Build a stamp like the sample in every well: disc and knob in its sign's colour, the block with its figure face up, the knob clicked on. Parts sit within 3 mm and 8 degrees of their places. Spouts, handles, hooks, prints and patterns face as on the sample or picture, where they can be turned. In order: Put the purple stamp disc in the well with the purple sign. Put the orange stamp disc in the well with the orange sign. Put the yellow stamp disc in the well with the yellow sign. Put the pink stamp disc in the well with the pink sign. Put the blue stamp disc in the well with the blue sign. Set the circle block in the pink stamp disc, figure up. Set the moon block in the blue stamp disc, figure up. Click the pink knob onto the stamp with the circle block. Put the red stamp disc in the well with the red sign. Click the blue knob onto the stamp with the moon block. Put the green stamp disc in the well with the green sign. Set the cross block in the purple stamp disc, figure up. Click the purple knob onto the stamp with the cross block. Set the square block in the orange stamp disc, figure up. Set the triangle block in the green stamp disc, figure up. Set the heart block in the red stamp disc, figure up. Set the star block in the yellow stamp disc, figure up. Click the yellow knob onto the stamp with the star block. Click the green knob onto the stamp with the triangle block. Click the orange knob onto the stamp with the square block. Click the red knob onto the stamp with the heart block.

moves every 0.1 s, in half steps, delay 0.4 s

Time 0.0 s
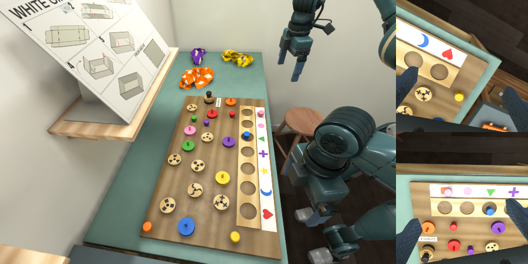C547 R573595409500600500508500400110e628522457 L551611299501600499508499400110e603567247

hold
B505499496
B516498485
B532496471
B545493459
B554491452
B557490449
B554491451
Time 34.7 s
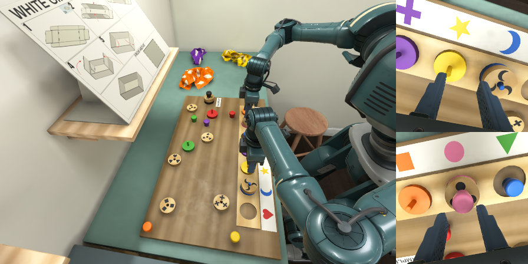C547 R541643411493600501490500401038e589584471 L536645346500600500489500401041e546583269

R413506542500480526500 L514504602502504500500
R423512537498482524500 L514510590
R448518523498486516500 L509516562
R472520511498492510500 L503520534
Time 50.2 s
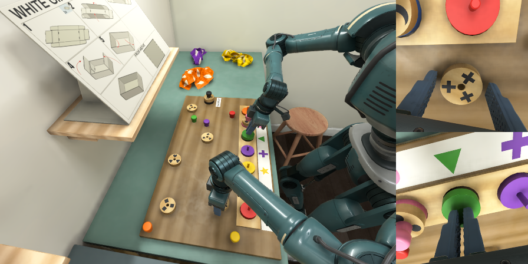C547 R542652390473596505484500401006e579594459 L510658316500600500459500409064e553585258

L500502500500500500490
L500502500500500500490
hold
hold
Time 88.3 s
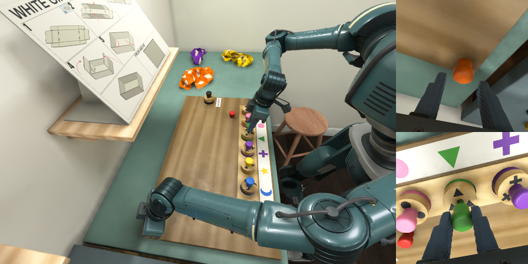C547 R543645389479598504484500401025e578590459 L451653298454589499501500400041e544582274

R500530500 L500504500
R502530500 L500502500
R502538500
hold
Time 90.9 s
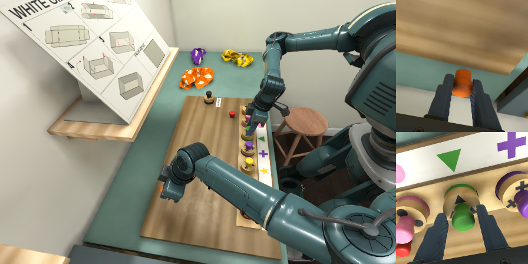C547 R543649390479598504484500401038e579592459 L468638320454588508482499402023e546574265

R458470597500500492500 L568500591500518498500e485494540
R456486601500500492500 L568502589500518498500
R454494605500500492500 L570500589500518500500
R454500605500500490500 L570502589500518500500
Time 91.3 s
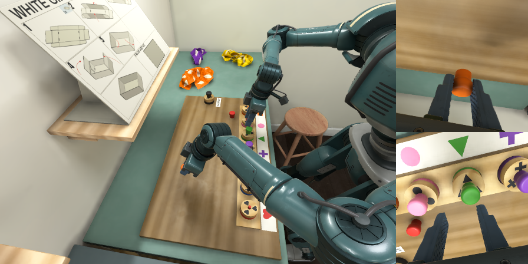C547 R540638396482598503484500401041e580586463 L482637340455588515469500405023e545574269

R454500605498500492500 L570502591500518500500
R454500605498500492500 L568502591500520500500
R456500603500500492500 L568500591500520500500
R458502595500498492500 L568500591502518498500
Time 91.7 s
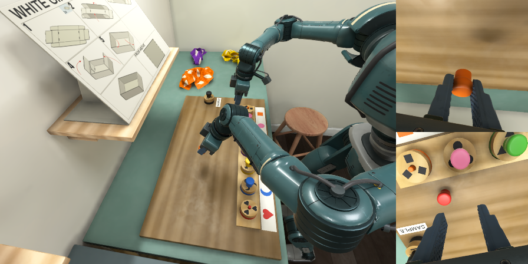C547 R531634417489599502484500401041e588581471 L497637359458588520456500410023e542573278

R462504585500498494500 L568500589500518498500
R473510561500500496500 L568500589500518500500
R483512536502500496500 L570500589500518500500
R494510516502500498500 L570500589502518500500
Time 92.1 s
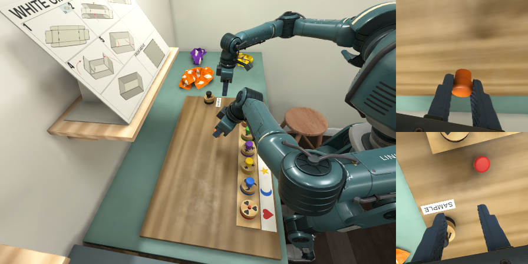C547 R521633440495600500484500401041e591579474 L512637379461588526444499417023e540574291

R498504504 L570500591502518500500
L570502591500518500500
L568506589500518500500
L563512579500518500500
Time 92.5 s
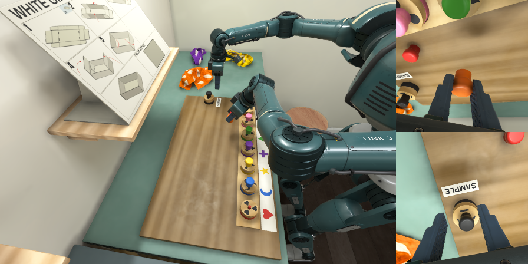C547 R516635453500600500485500401041e588579472 L526637398465588531434500425023e540575307

L551518565500514500500
L533522543502510500500
L516524522502506500500
L506516508500504500500
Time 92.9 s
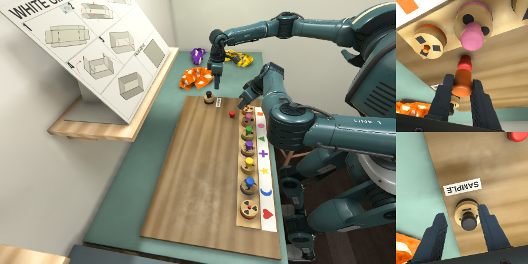C547 R515635454500600500484500401041e588579472 L541638417469588535424500435023e544576325

hold
hold
hold
hold
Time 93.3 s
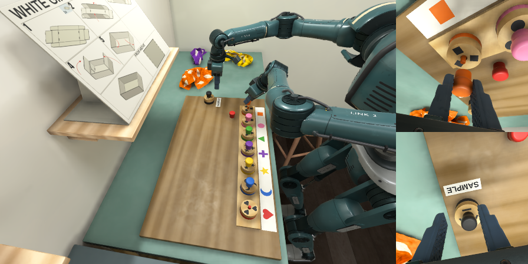C547 R515635454500600500484500401041e588579472 L549643428472588538419500441023e549580334

hold
L502498500
hold
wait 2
L502506496
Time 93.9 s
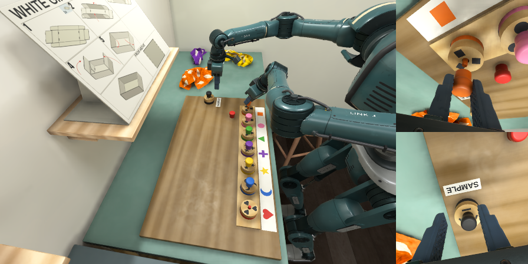C547 R515635454500600500484500401041e588579472 L549643428473588538419500442023e549580335

L504512494
L502516494
L500516498
L500516500
L500518500
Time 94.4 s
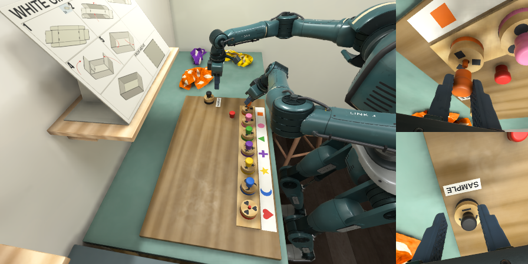C547 R515635454500600500484500401041e588579472 L549643427473588538419500442023e549580334

L500524500
L500532500
L500530498
L500536498
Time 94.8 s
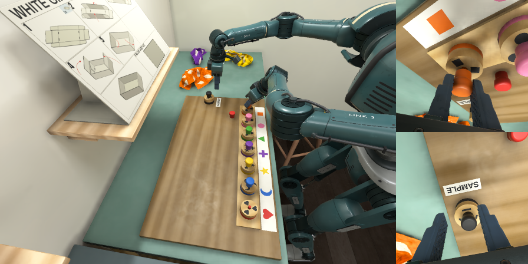C547 R515635454500600500484500401041e588579472 L549646427472588538419500442023e549581334

hold
hold
L500540498
L500544498
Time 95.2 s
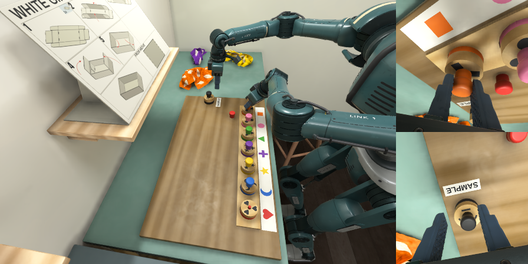C547 R516635453499600500484500401041e588579472 L549648427471587540419500442023e550583334

hold
hold
L500524498
L500508498
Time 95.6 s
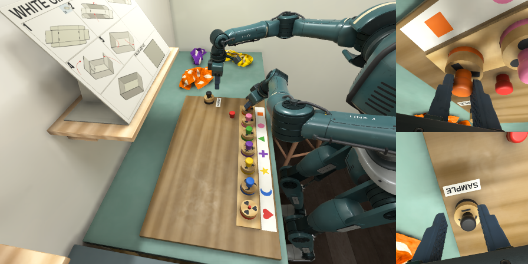C547 R516635453499600501484500401041e588579472 L549648427471587540419500442023e550583334

L500504498
L500500498498500498515
hold
L500498500
L500496500
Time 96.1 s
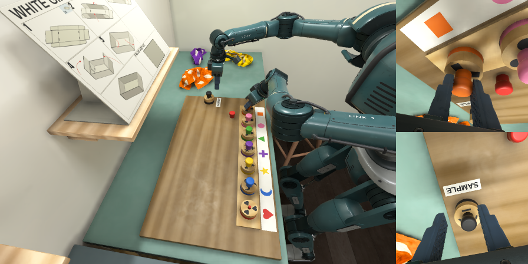C547 R515636454500600500484500401041e588579472 L549648427472588539419500442023e550582334

L500492500
L500478500
L494464498e494486496
L462464491496496498500e492488490
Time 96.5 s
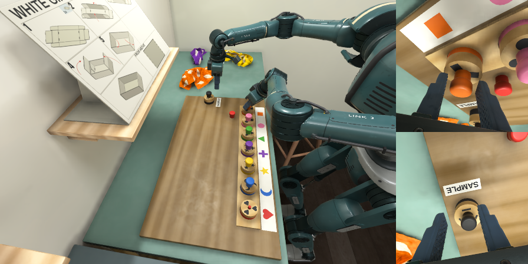C547 R515635454500600500484500401041e588579472 L549648427473588538419500442038e550582334

L428476485494490496503
L414504480494490496500
L422530483494492496500
L448540489496492496500
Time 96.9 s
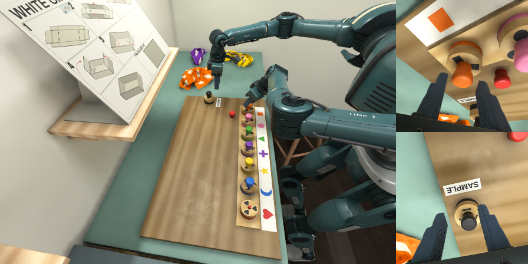C547 R515635454500600500484500401041e588579472 L549644427473588538419500442038e549580334

L478536496
R500500500 L496520500500498500500
hold
hold
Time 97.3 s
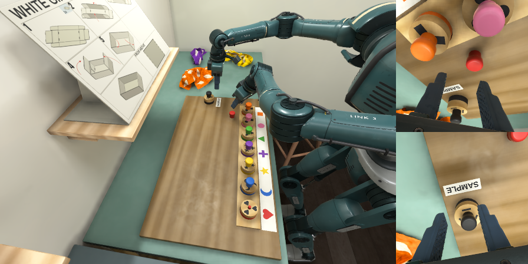C547 R515635454500600500484500401041e588579472 L533644423473591532423500437041e548580331

hold
L500516500
L498532500
L500538500
